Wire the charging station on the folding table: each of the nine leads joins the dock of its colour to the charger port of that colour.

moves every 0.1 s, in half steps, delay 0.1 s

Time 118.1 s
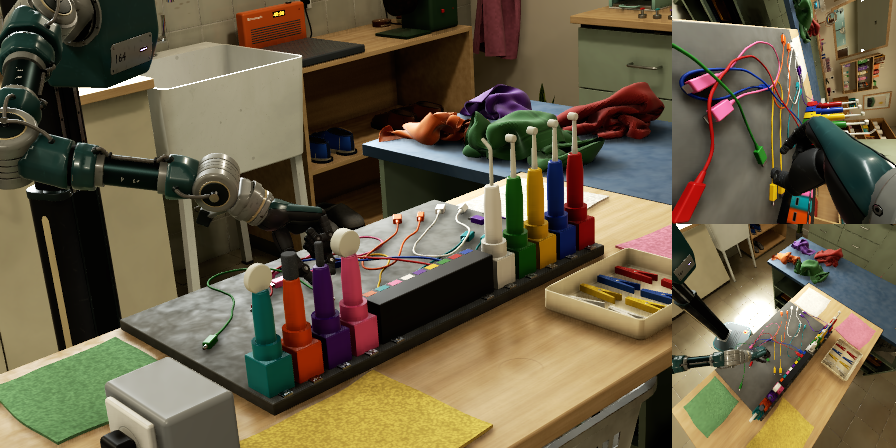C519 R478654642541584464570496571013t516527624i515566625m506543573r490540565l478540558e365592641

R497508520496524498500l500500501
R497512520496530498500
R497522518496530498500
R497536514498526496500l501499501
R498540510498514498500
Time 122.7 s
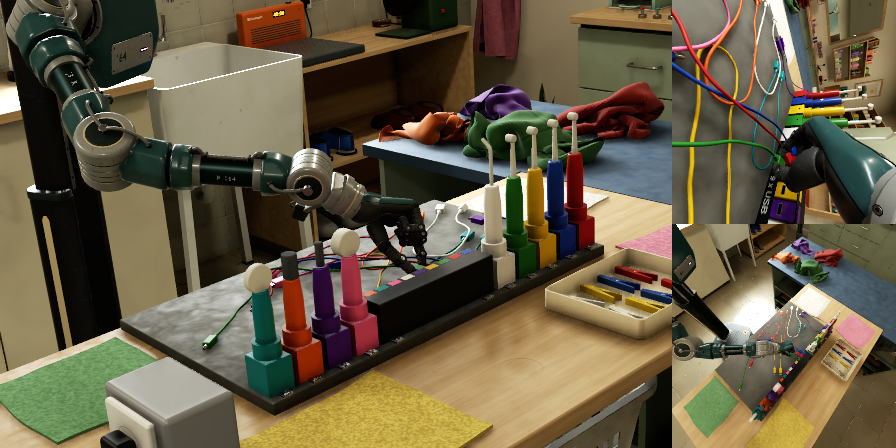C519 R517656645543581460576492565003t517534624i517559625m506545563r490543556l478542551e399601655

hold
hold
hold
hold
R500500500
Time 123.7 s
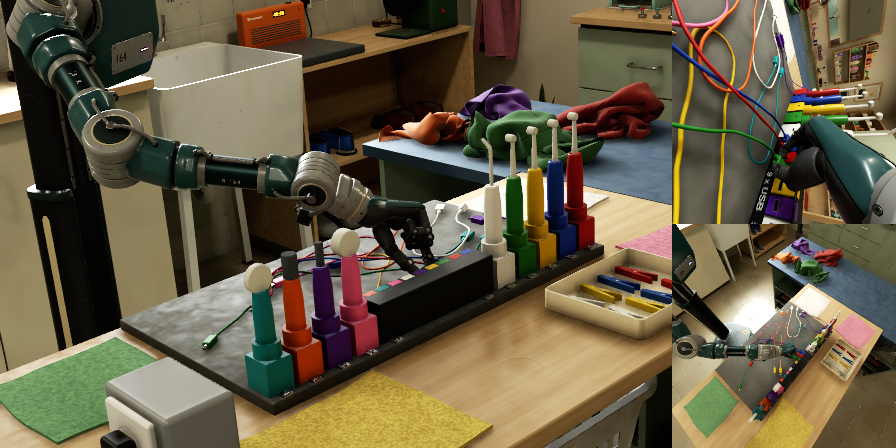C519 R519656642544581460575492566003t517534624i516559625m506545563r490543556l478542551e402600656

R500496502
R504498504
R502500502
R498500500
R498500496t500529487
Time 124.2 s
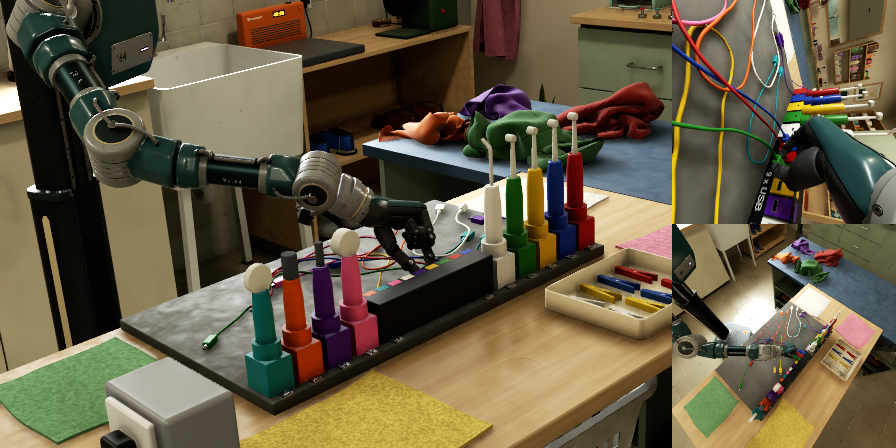C519 R519656642544581460574492566003t518534624i516559625m506545563r490543556l478542551e403600657

R500498496
R504498494
R506498490498500500500
R507498488
R507498484t498528488i506471486
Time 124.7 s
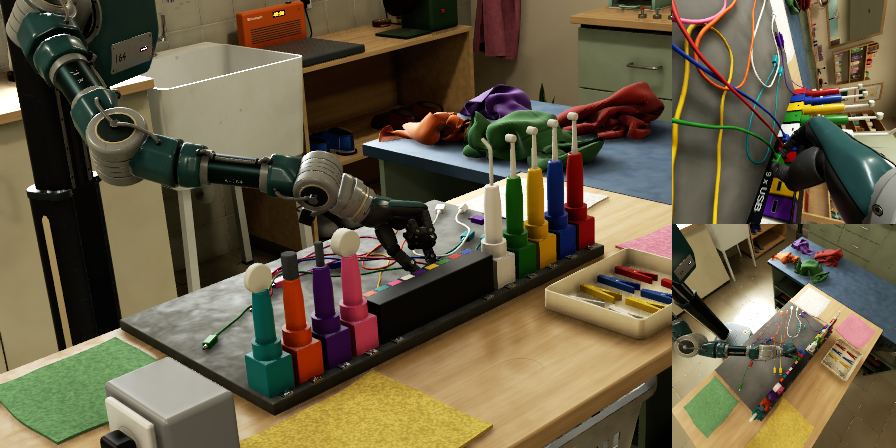C519 R520656642544581461574492567003t520534624i516559625m506545563r490543556l478542551e404600657

hold
hold
Rt495527488
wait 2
R496500494t493525489
R490500502i505472487
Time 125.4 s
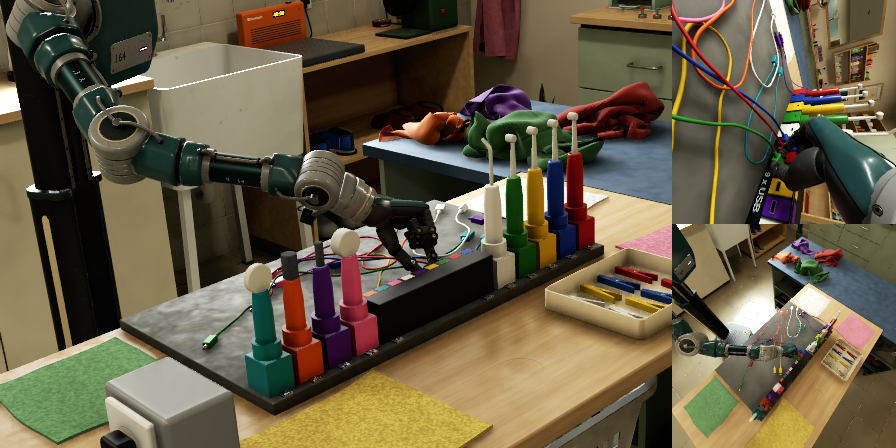C519 R520655642544581461574492567002t521535623i516560625m506545563r490543556l478542551e405600658

R484500507t493524490i505473487
R481498513e481496483
R487496515t499523491i504473488
Rt505523491i503475488
Rt510523492i503476489
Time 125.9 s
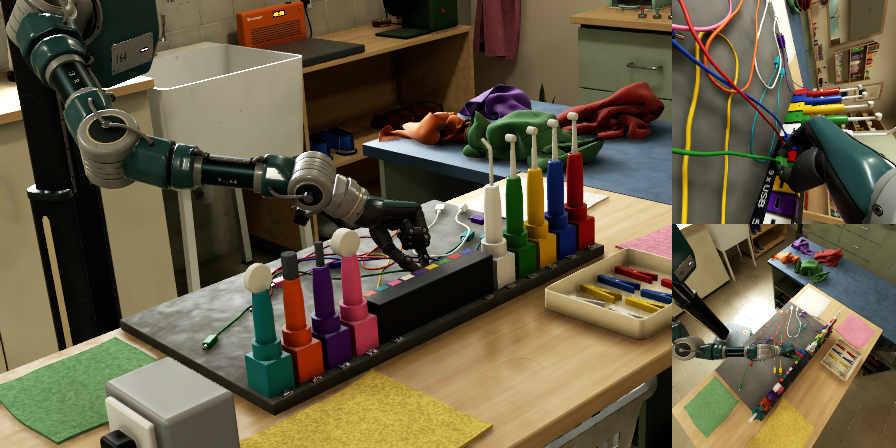C519 R517655642544581460575493566002t506535623i517558625m506545563r490543556l478542551e401599655

Rt512523492
hold
hold
Rt511524491i502477490
hold
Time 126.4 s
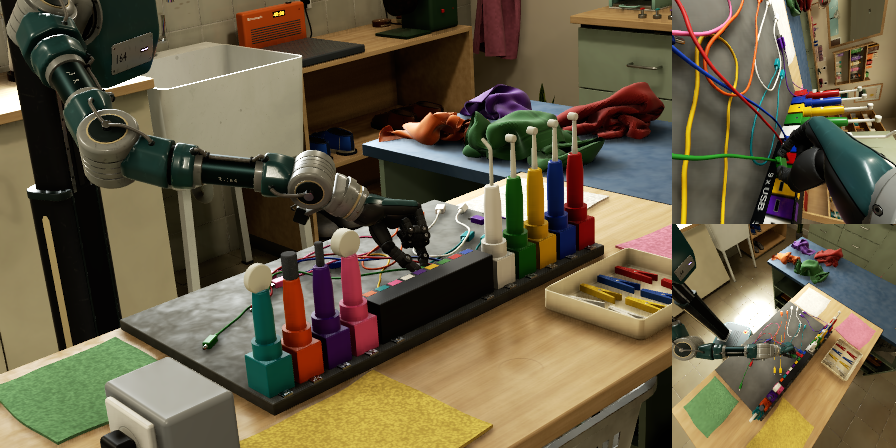C519 R517655643544581460574493566002t509534623i518558625m506545563r490543556l478542551e401599655

Rt511524491
hold
hold
hold
hold
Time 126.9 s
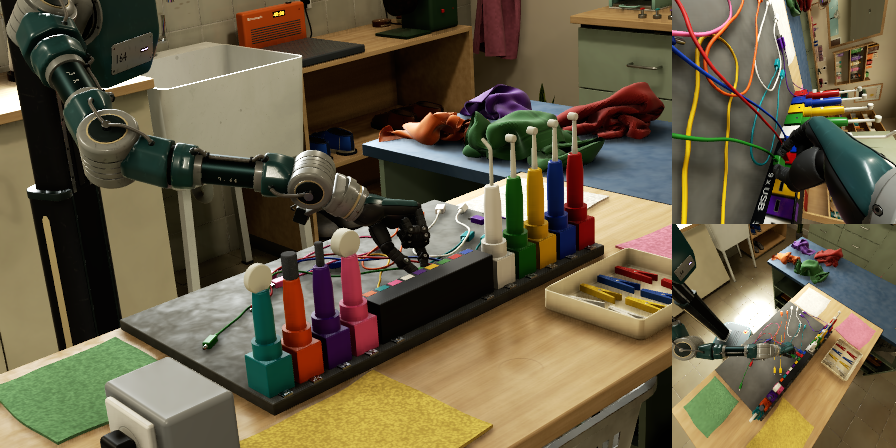C519 R517655643544581460574493566004t515533624i518559625m506545563r490543556l478542551e401599655

hold
R485498515
R469498523
R443498518
R428498501498500502500
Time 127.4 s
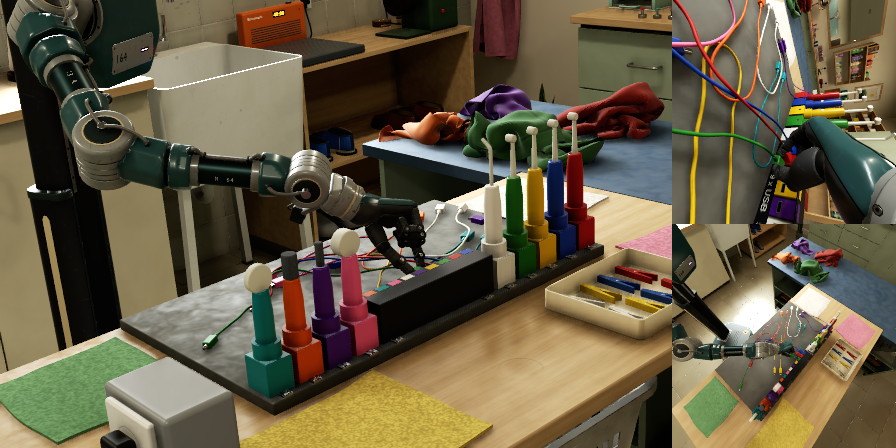C519 R515656645544581460574493566004t516533624i518559625m506545563r490543556l478542551e398600653

R416500488
R417500480
R419502476500500502500
R421506479498500502500
R425516485
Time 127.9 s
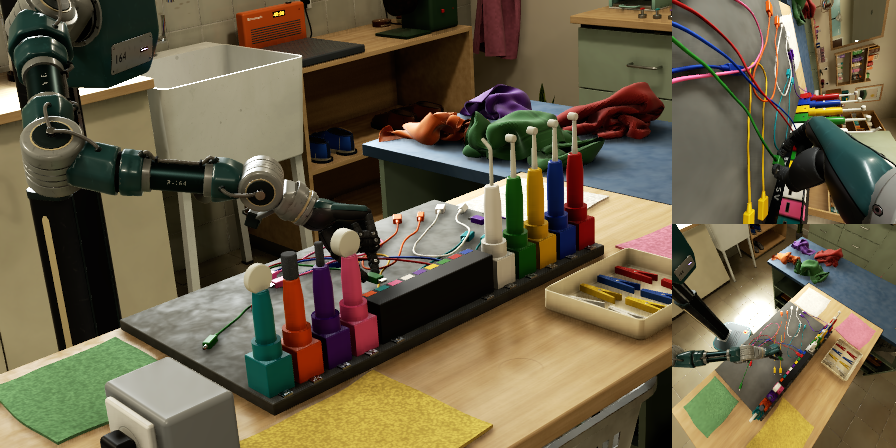C519 R495656642543581459575494566004t516533624i518559626m506545563r490543556l478542551e379598646

R430528491500500502500
R452534500500500502500
R472534509
R489522512
hold
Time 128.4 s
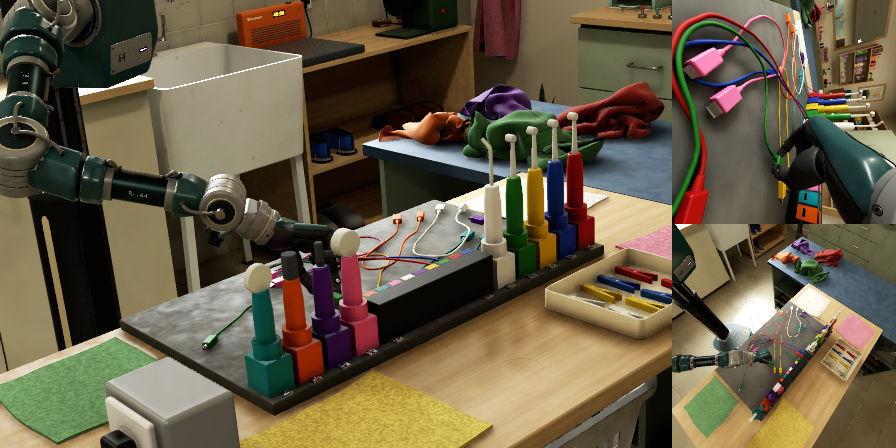C519 R481662640542581459575496566004t516533624i518559626m506545563r490543556l478542551e367597644

Rt506525490i503477489
hold
hold
Rt505519493i503483493
Rt502507498i501494498
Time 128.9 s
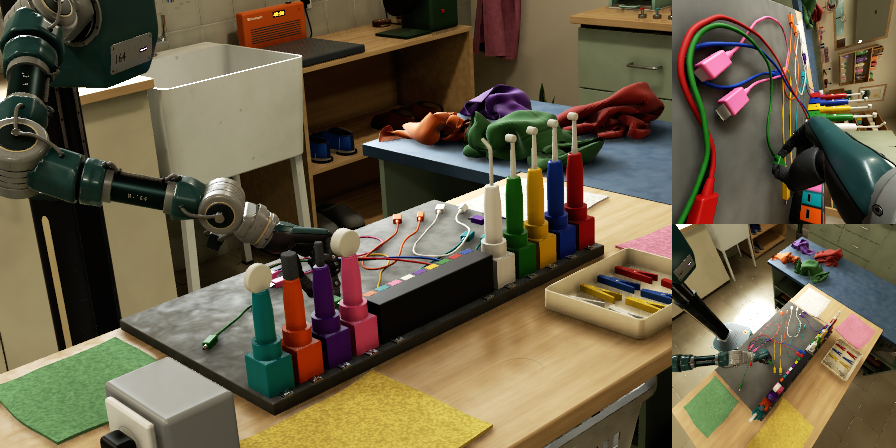C519 R481663640542581458575496566004t516533624i516559625m506545563r490543556l478542551e367597644

Rt500499500i500501500
Rt500498500
Rt500498500i500501500
Rt501497500i500501499
Rt501494500i500505499m500500502r500499501l500499501
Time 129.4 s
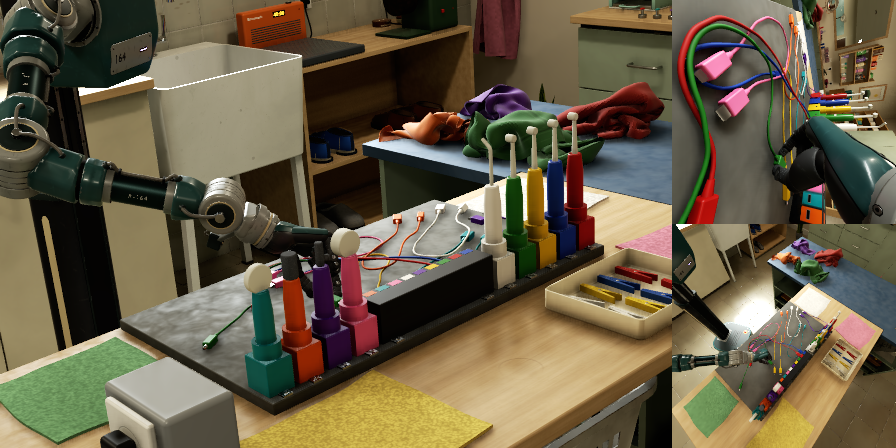C519 R481663640542581458575496566006t515532624i515562626m506545563r490543556l478542551e367597644

Rt501493501i499505500r500499502l500500503
Rt501492501m500499507r500498506l500499504
Rm500499504r500499504l501498506
Rt501493501m500499507r500499506
Rt502494501i500499500m500500505r500499505l500499502
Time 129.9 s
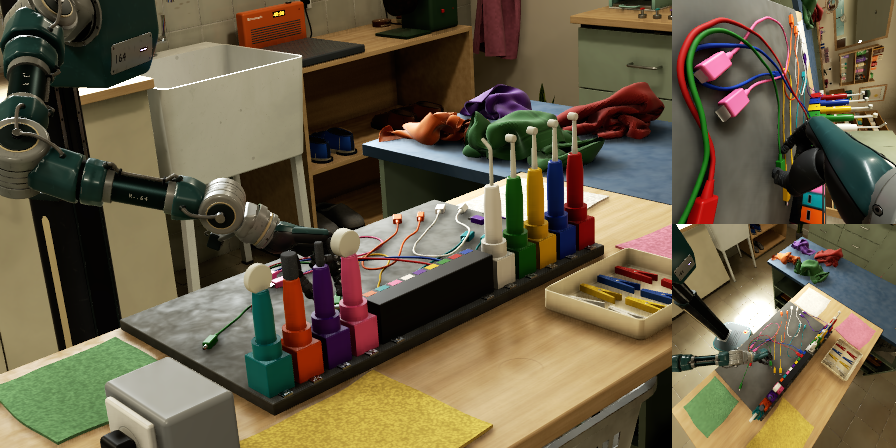C519 R481663640542581459575496567013t514528624i515568625m506543568r490541561l478541555e367597644

Rm500500505r500499503l500500502
Rr500500502
R498498502t503496502
R498484502l501499501
R498468502
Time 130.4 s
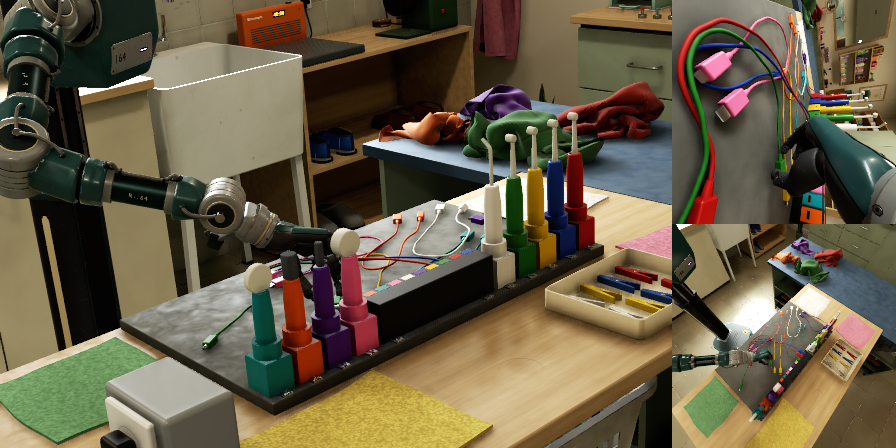C519 R481663640542581458575496567015t514526625i515567626m506543573r490540566l478540559e367597644

R500452502t501500500
R500452504t499503499
R500468504t498504499
Rt499503499
hold
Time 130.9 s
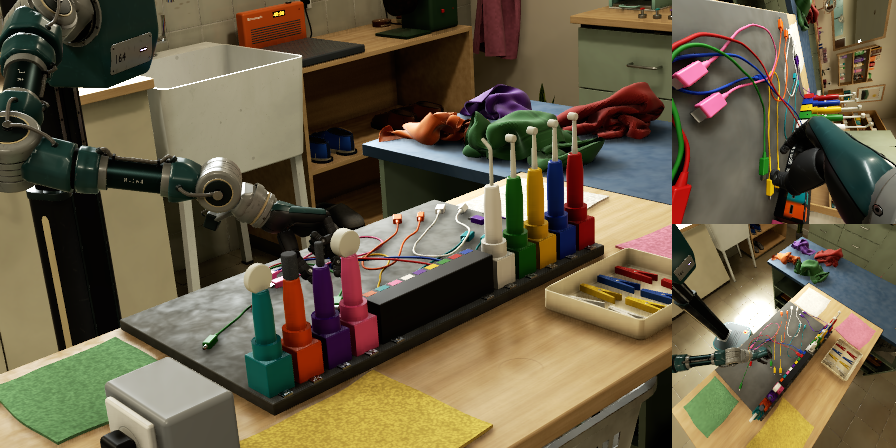C519 R481655640541581458575496566014t515526625i515567626m506543573r490540566l479539560e366594642

hold
R500496504500508500500
R502494504500516500500
R504494506500526502500
R506494504498532502500
R508492502498536502500
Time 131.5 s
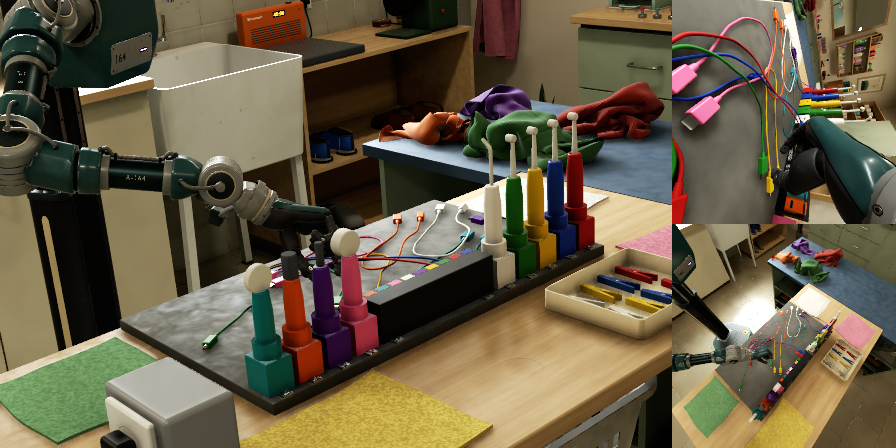C519 R481654640537581455581496559013t515527624i515567626m506543573r490540566l479539560e366596643

R508490500498538502500
R508488500500540502500
R508490500500540500500
R508490500500540500500e529530525
R508490500500540502500
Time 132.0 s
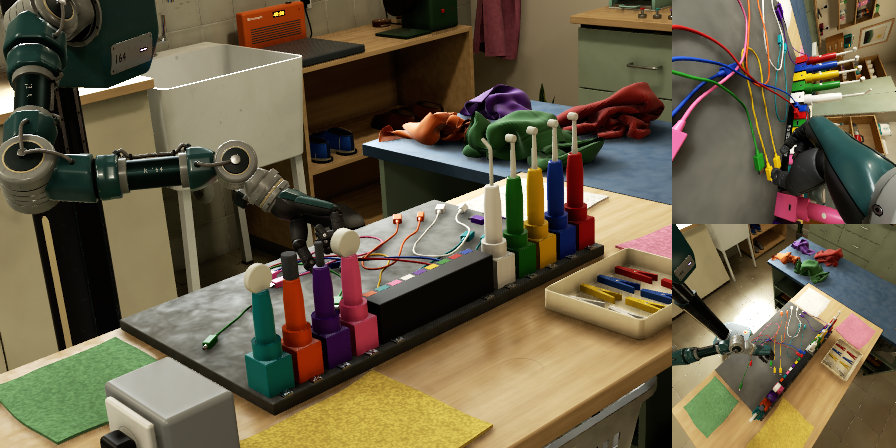C519 R483652639519582446595498530013t515527624i515567626m506543573r490540566l479539560e370606650

R508488500498540502500
R508492500498540502500
R508498502500536502500
R506502500500532502500
R504516500500522502500
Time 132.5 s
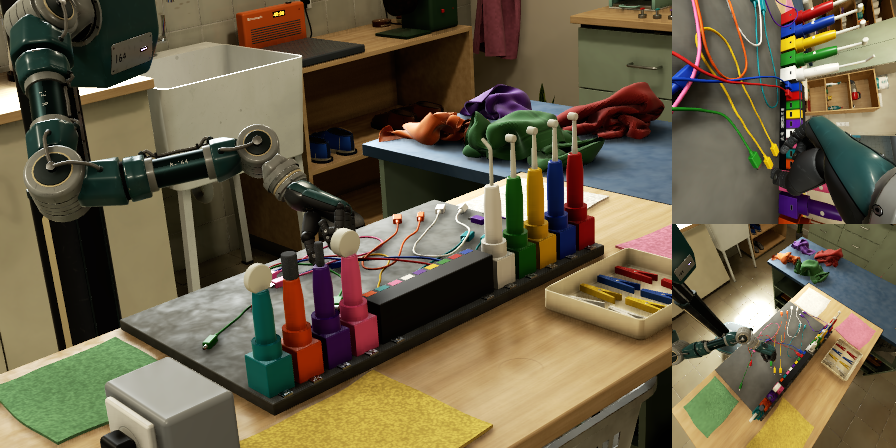C519 R484651639499582443600499496013t515527624i515567626m506543573r490540566l479539560e379613657

R502524502500512500500
R500520502
hold
R500500502498500500500
hold
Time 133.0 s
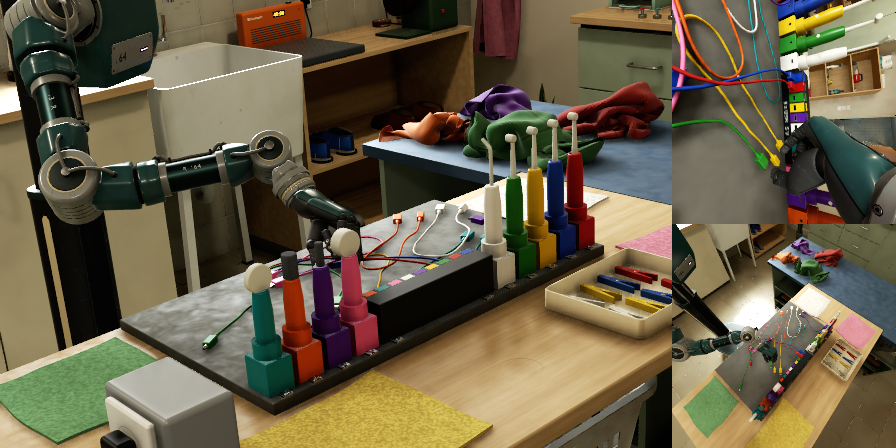C519 R484655638492582443599499486013t515527624i515567626m506543573r490540566l479539560e382615660

R500498504
hold
R496510504500502498500
R492534504500506494500
R492548504500506494500
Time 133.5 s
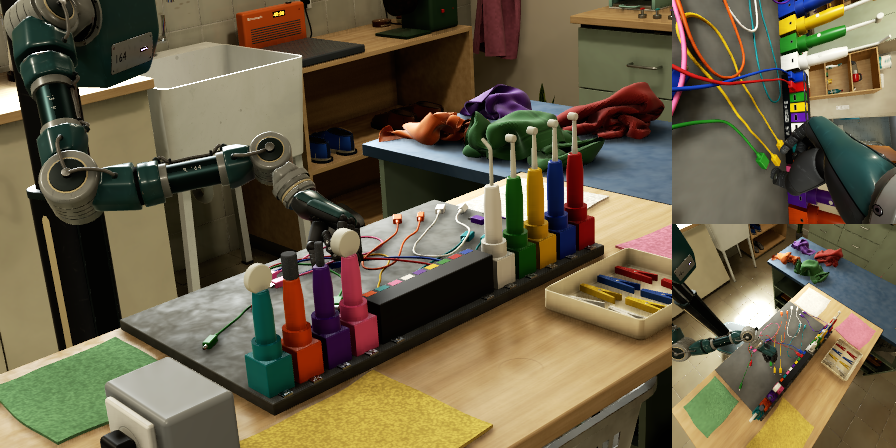C519 R484656639492582443599499485013t515527624i515567626m506543573r490540566l479539560e382616660

R494546504
R498530502
R498516502
hold
hold
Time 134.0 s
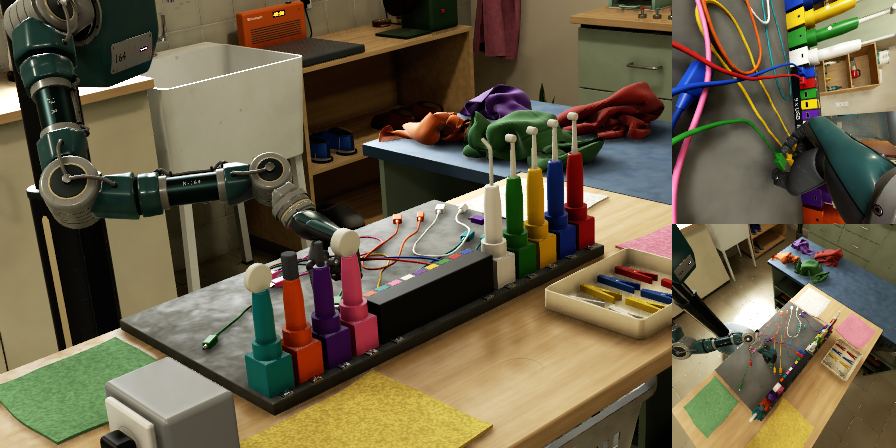C519 R484664639493582443598496483013t513527624i515567626m506543573r490540566l479539560e381619663

R500500502
R502494504t502502501i500497500
R502494506t502504500i501494500
R502494506t502505500
Rt500505500i500494500
Rt500504500i500494500
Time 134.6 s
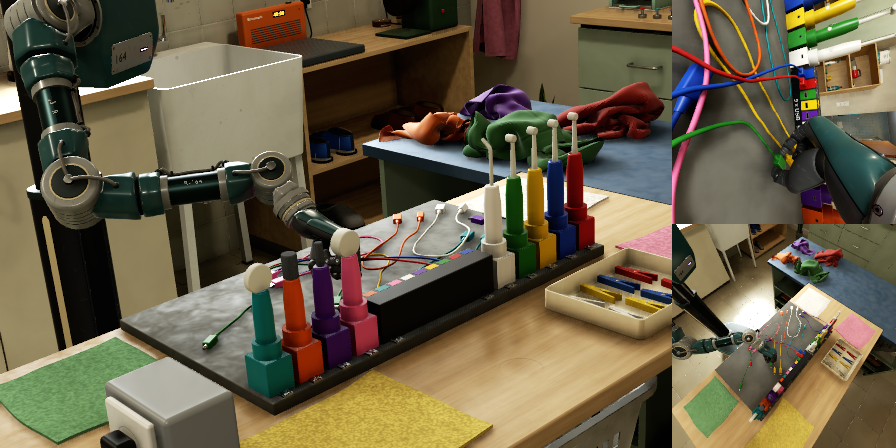C519 R484663639493582443598497482008t515530624i516562626m506543574r490540566l479539560e381619664

Rt500500499i500498500
Rt501511497i502489496m500500499r500500499l500500499
Rt502522492i504479491m500500497r500500497l500500497
Rt503530488i505472486l501500497
Ri505473487m500500497r500500497
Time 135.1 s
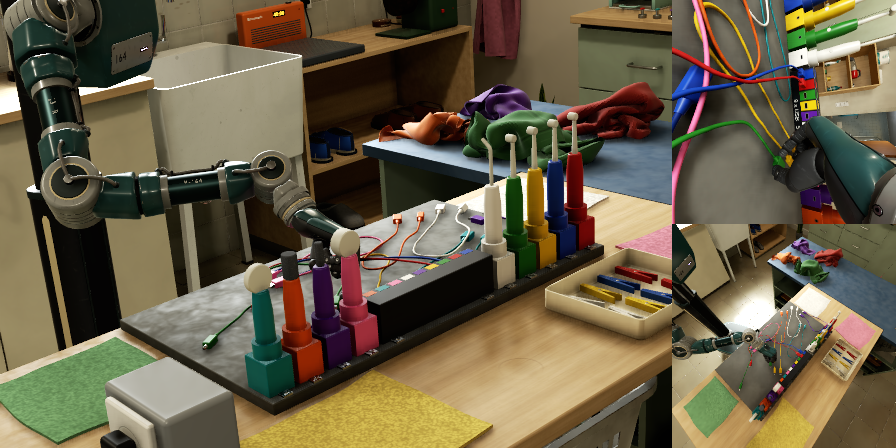C519 R484663640493582443598497483004t515532624i516559625m506543573r490540565l479539559e381619664

Rt504529488m500500497r500500497l501501497
Rm500500497
Ri505473487m500500497r500500497l500500498
Rm500500497r500500497l500500498
R498486502
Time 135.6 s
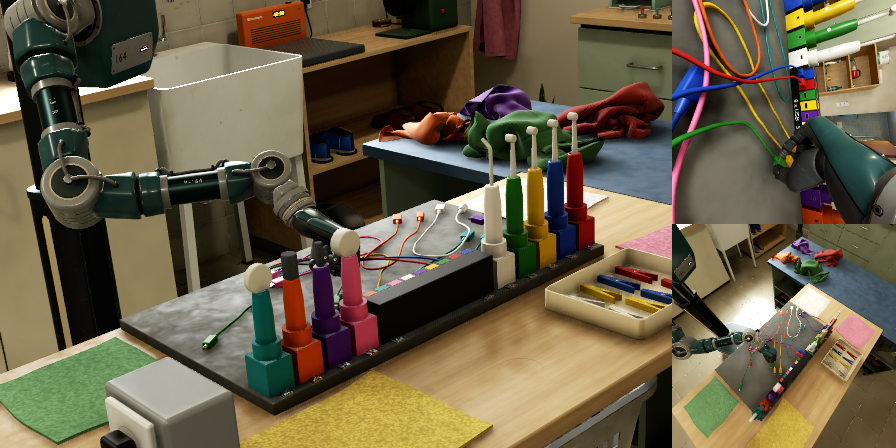C519 R484663640493582443598497483003t514533624i516558625m506544568r490540560l479540554e381619664

R498464502500498500500m500500497r500501498l500501498
R506444504500492500500
R518436509498482500500e505472472
R529446513498472498500t505529488m500501498r499501499l500501499
R537462516500464498500
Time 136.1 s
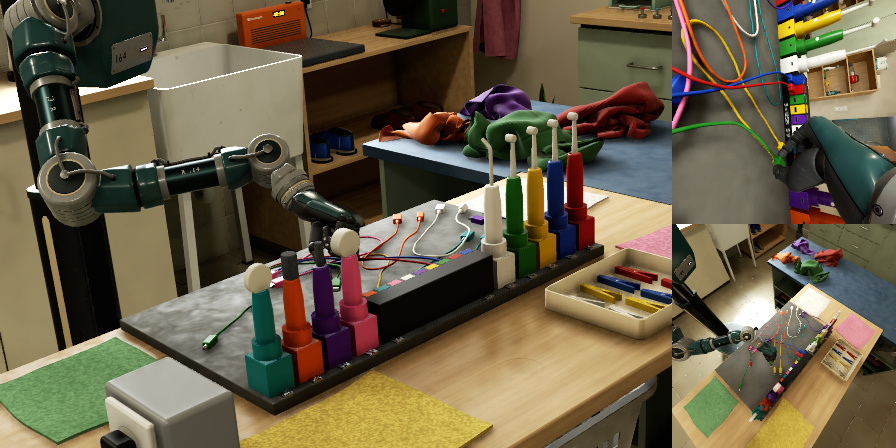C519 R486654640496582443599497488003t514533624i516558625m507544564r491541558l479540552e381616660

R539480518500462498500
R539490518500460498500r500501499l500501499
R539494516500460498500
R539496516500460498500
R541496516500460498500
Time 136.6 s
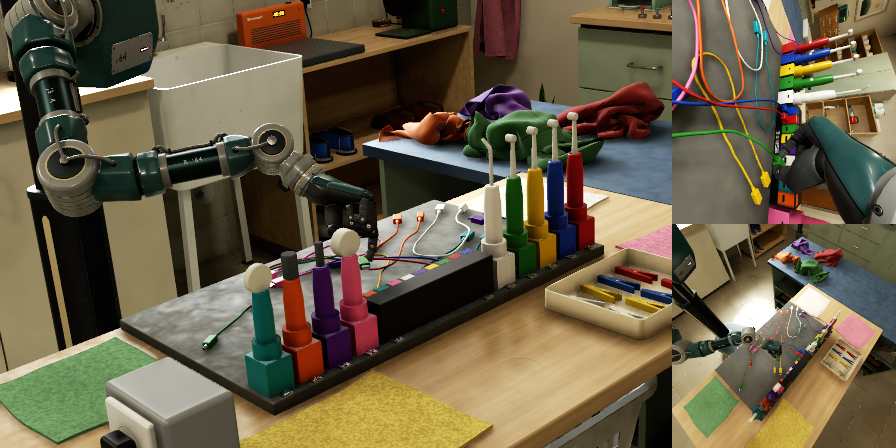C519 R496649644516582444598495521004t515533624i516558625m507545563r490542556l478542551e384610655

R541498518500460498500
R541500516500460498500
R539504516502460498500
R540508512502462498500
R540514506502466498500
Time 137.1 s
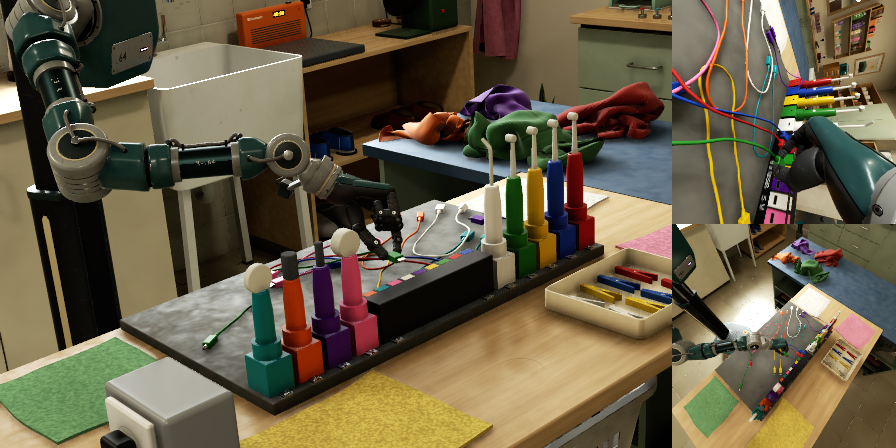C519 R508649647534582453585494552004t515533624i516558625m507545563r490542556l478542551e390603652

R536522500500474498500
R528528493500484498500
R514526495
R504514498
hold
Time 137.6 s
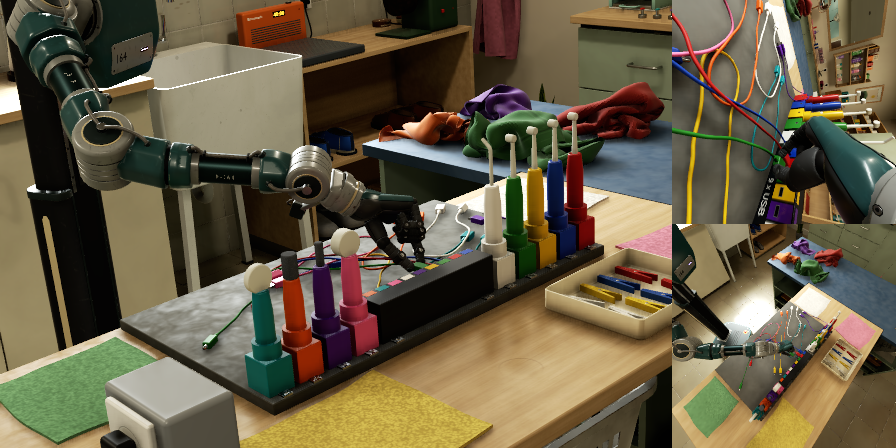C519 R516655646543581461574493567004t515533624i516558625m507545563r490542556l478542551e399600654

hold
hold
hold
hold
Rt506529487r500501500
R502496498500502500500
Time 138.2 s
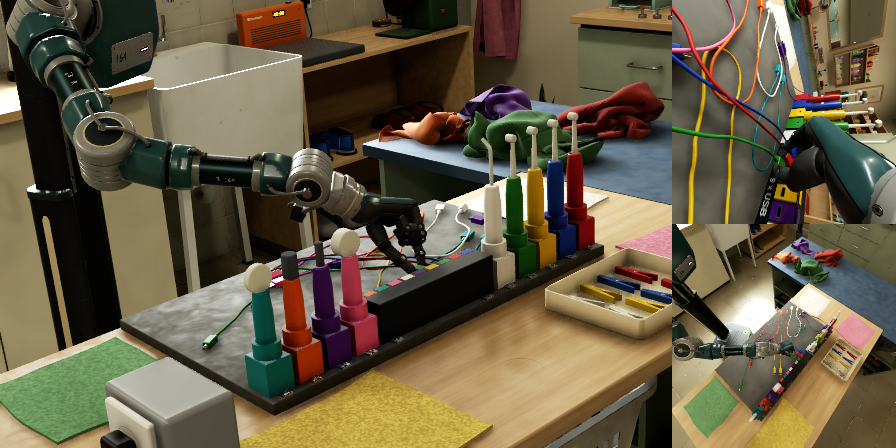C519 R516655646544581461574493567004t515533624i516558625m507545563r490542556l478542551e399600655

R508496490502504502500t506530487i506472486
R513494489502504502500
hold
hold
Rt502530487i506472486
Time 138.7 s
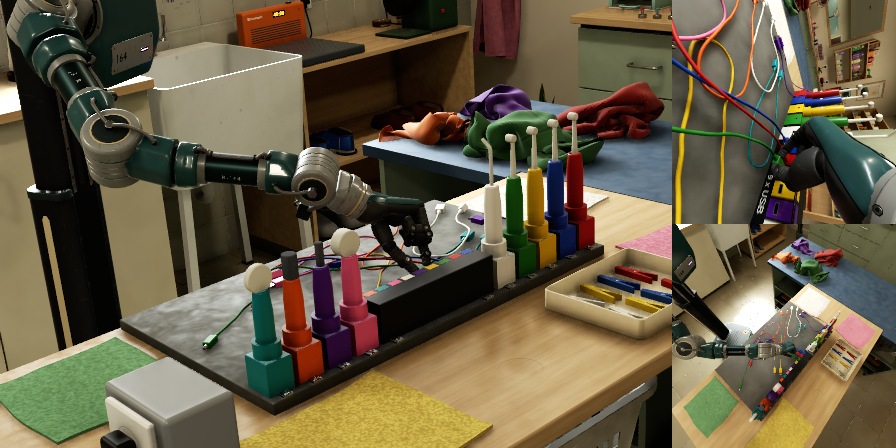C519 R518655644542582462575493566003t518533624i516558625m507545563r490543556l478542551e402600656

hold
hold
R502500500
R506500498
R506498498t501530487
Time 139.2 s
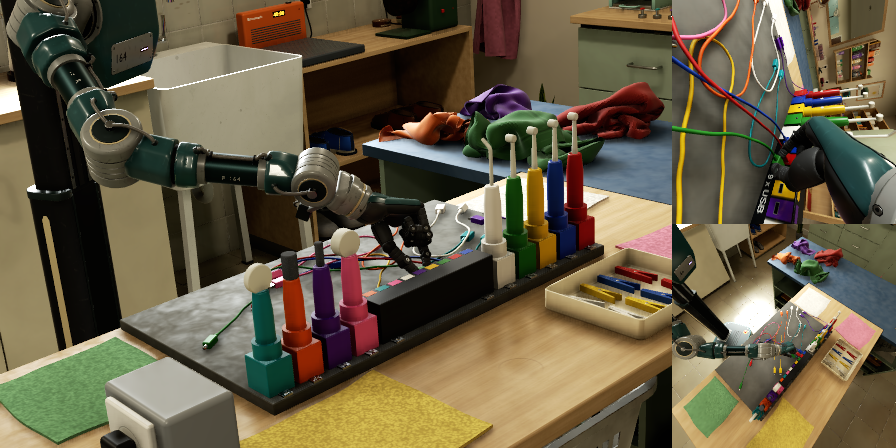C519 R518655644542582461575493566003t518533624i516558625m507545563r490543556l478542551e402600656

R504496498
R500496498
R498496498
R500498502
R504498506
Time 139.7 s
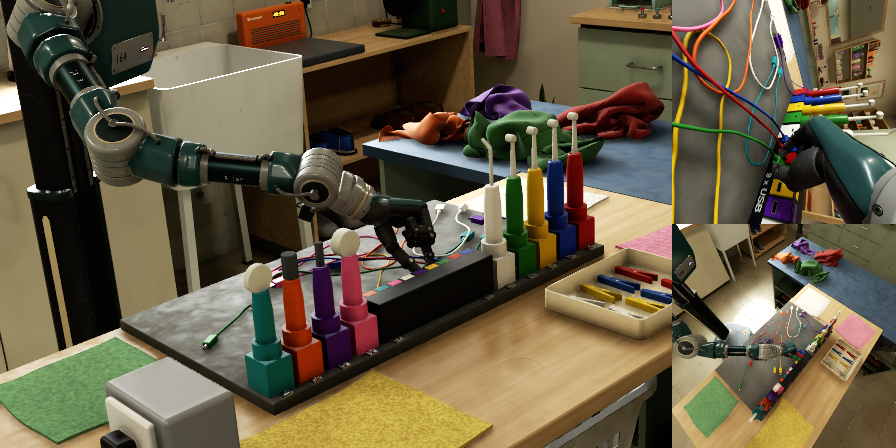C519 R519655642542582461575493566003t517533624i516558625m507545563r490543556l478542551e403599657

R504498504
R498500500
R496498496
R498498494
R500496492t501530487i506471486
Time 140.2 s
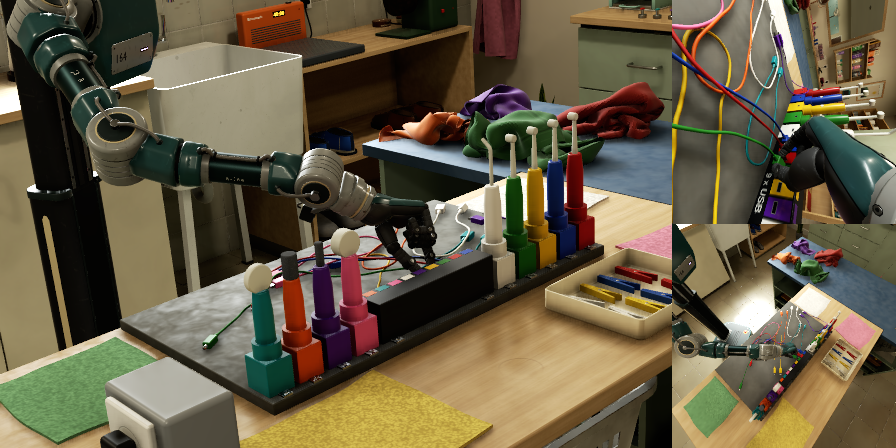C519 R520655642542582462575493566003t517533624i516559625m507545563r490543556l478542551e404599657

R502498490
R503498488
R505500488
R505500488
hold
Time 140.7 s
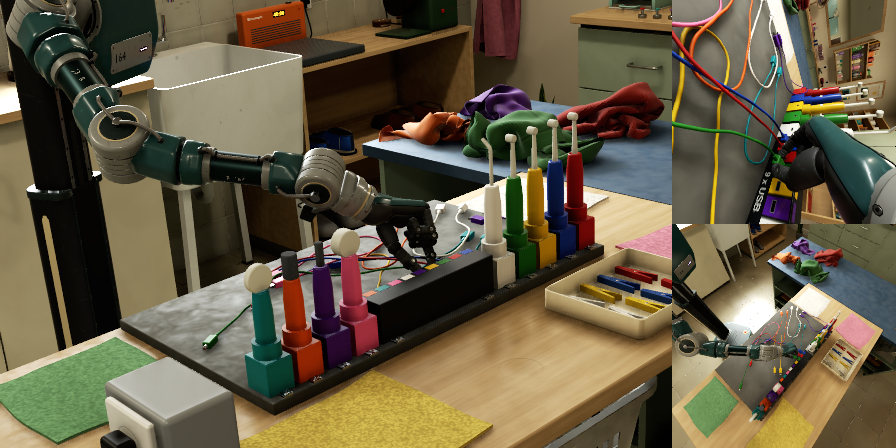C519 R520655642542582462575492566003t517533624i516558625m507545563r490543556l478542551e405599658

hold
R496498494t500529488i506472486
R490498502t499527489i505473487
R484498509
R481498517t501526490i505474488
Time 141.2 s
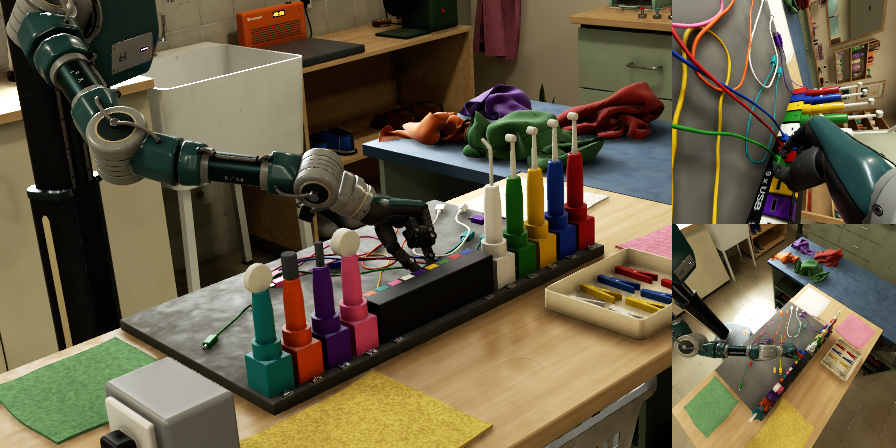C519 R519655642542582462575492566003t514533624i516559625m507545563r490543556l478542551e404599657

hold
R493496512t506525490i504475488
Ri504475489
Rt507525490i504476489
hold
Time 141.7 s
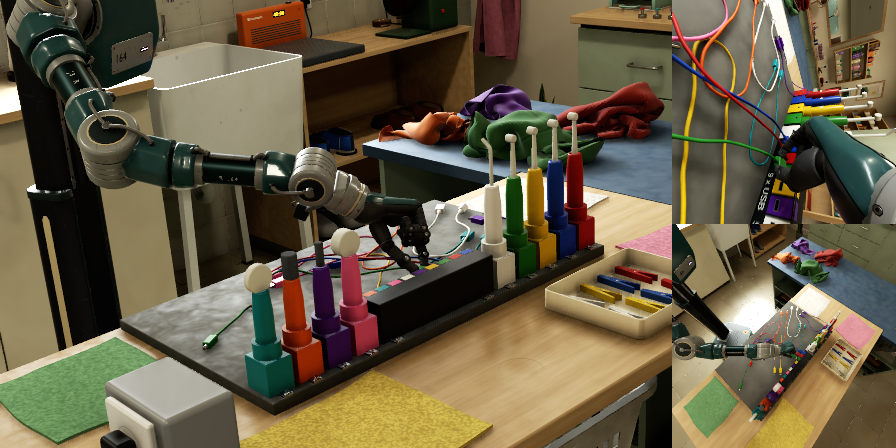C519 R517655643542582461575493566003t512533624i517558625m507545563r490543556l478542551e401600655

R498498504502502498500t507529488i504472486
R498500504506504496500t507529487
R500500502512506493500i504471485
R500500502515508489500t508530487i505471486
R500500502515508489500
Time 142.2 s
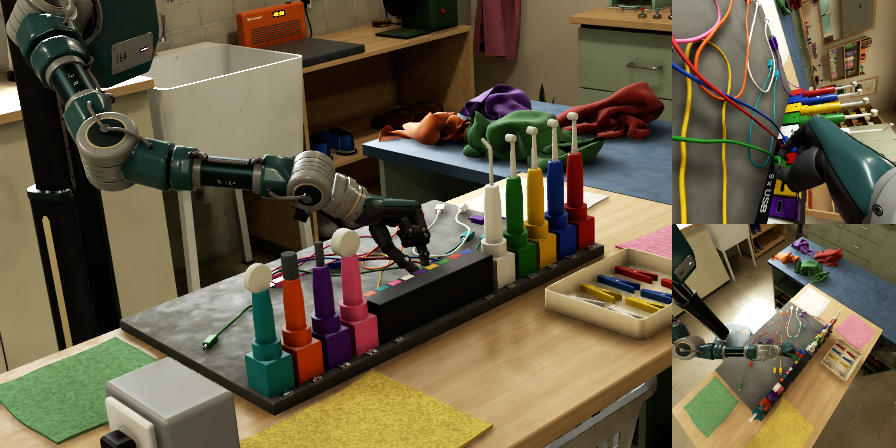C519 R518655644544583465577486563003t513533624i516559625m507545563r490543556l478542551e400601656

R500500502510506492500
R500498502506504494500
hold
hold
R500496504500500500500
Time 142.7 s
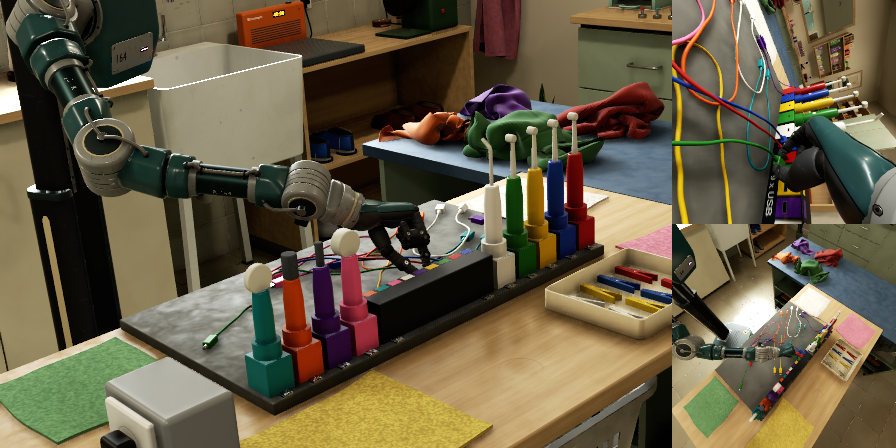C519 R518656644547582469578478559003t515533624i516559625m507545563r490543556l478542551e399603657

hold
hold
R500498500
R504498498
R504496496
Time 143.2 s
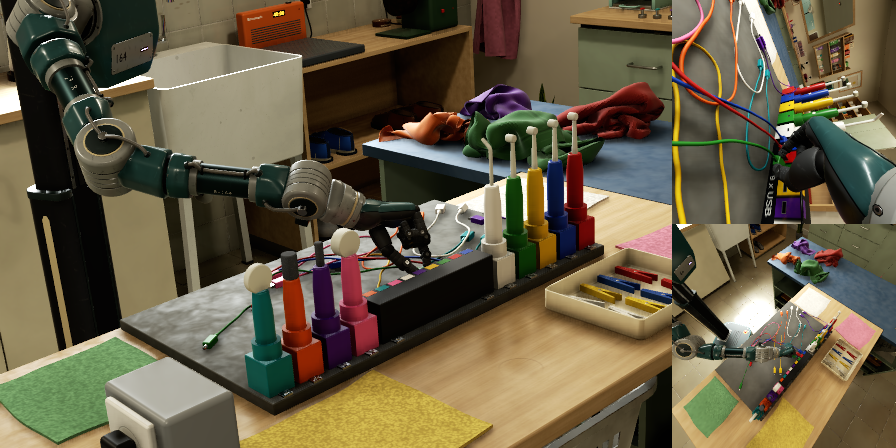C519 R518655643547583469578478559003t515533624i516559625m507545563r490543556l478542551e399603657

R504496496
R498496496
R496496498
R500498502
R506498506
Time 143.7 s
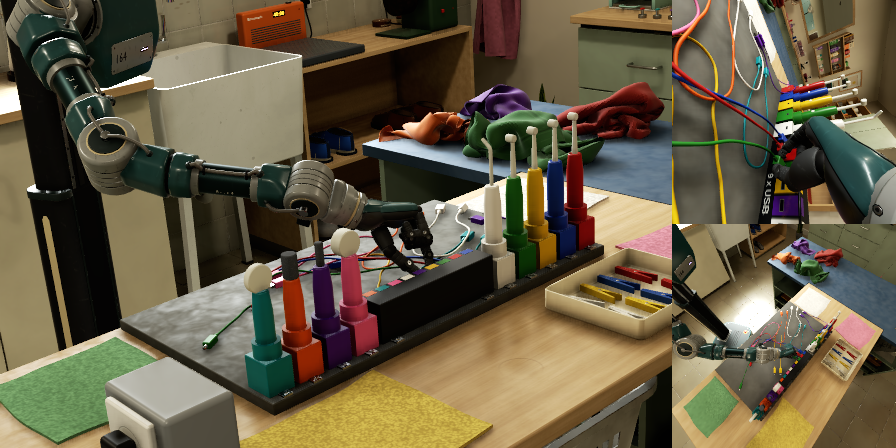C519 R519655642547583469578478559003t516533624i516559625m507545563r490543556l478542551e400603657

R504500504
R498500498
R496500496
R500498496
R504498494
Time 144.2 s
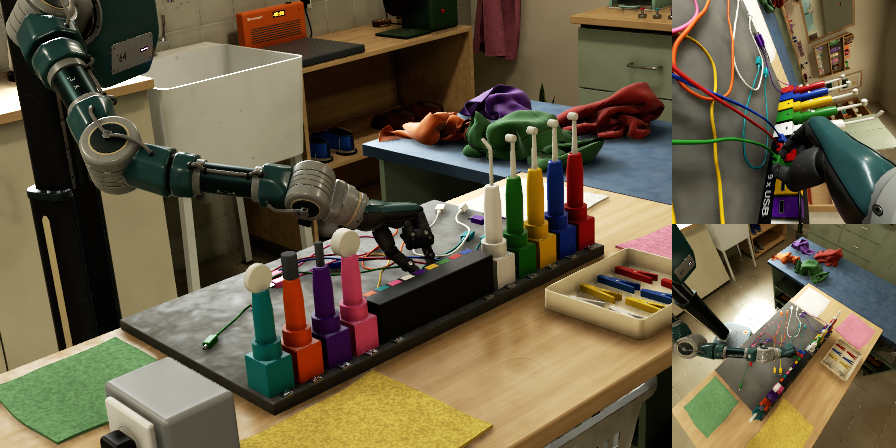C519 R519655642547583469578478559003t517533624i516559625m507545563r490543556l478542551e401603658

R506498490
R507500488t501529487
R505500486
hold
Rt497528488i506470485
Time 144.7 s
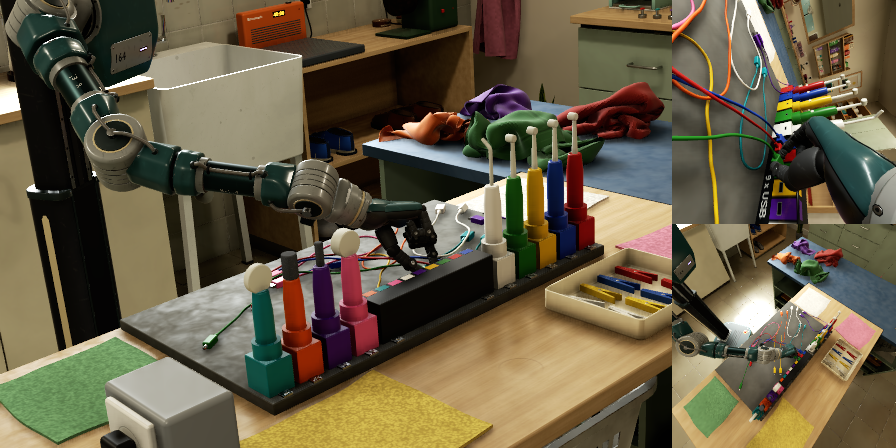C519 R521655642547583470578477559002t521534624i516559626m507545563r490543556l478542551e403603659

hold
R503502488
hold
Rt495528488i506470485
R498502492t495526489i506471486
R492502498t494525489i505472486e488496489
R486500505
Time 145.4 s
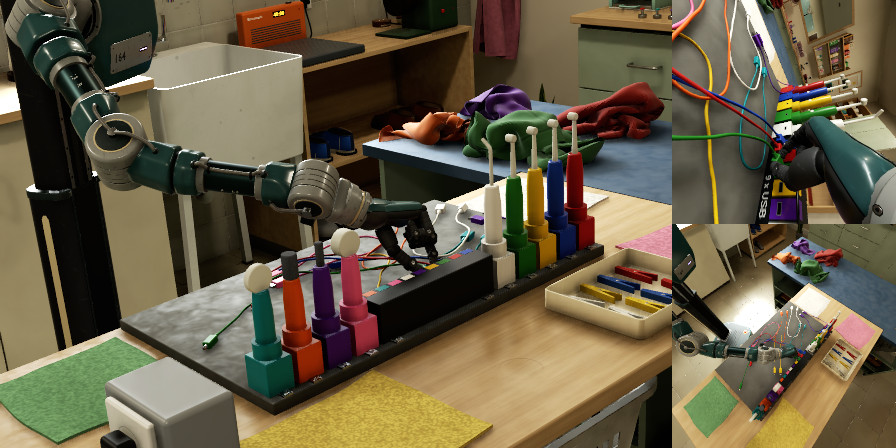C519 R521655642547583470578477559003t520534624i516559626m507545563r490543556l478542551e403603659

R481498511t495524490i505473487
R485496515
R491496514t503524491
Rt508523491i504475488
Rt511524492
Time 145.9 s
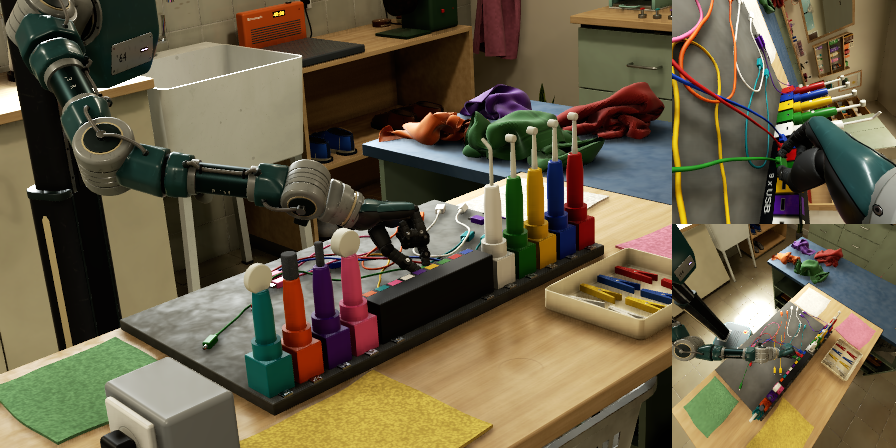C519 R518655643547583469578478558002t507534623i517558625m507545563r490543556l478542551e399602656

hold
hold
Rt508526490i505477489
Ri504477490
R498498504
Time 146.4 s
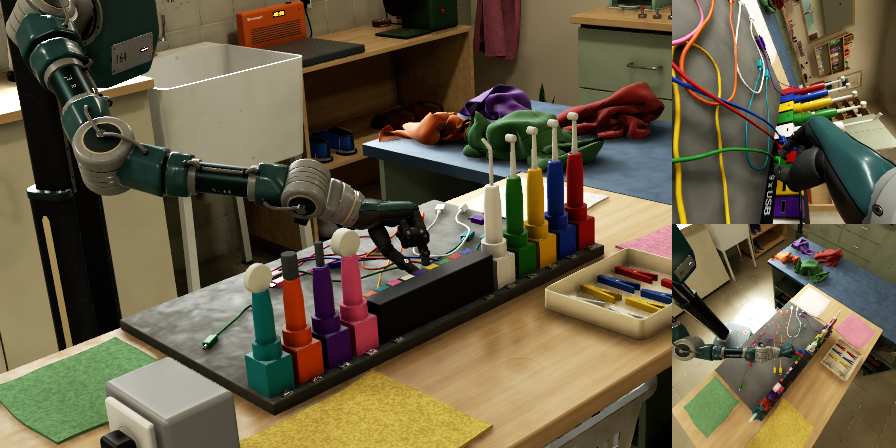C519 R518655643547583469578478558004t513532624i516558625m507545563r490543556l478542551e399602656

hold
hold
R496498506494504502500
R493500512490506502500t505524490
R493498516486506501500
